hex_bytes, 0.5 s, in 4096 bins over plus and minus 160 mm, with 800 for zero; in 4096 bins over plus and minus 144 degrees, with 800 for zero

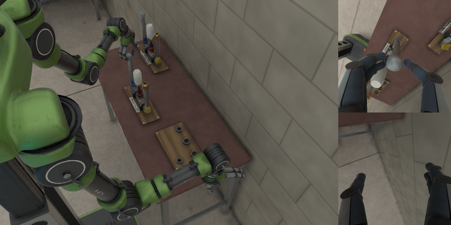R 214 1122 545, 54 83 14, 79 -56 24, 126, tips 0 -75 146, 12 74 147, -12 74 147. L -242 1098 1309, -5 100 -7, 60 8 80, 40, tips 0 29 146, 12 -27 146, -12 -28 146. Base. Camera 2129, -1 78 63, 100 1 0

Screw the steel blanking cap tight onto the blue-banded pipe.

8008008008008008000008008008008008008008008008008068028007FF7FC7ECAEC800800800800800800800800800800800800
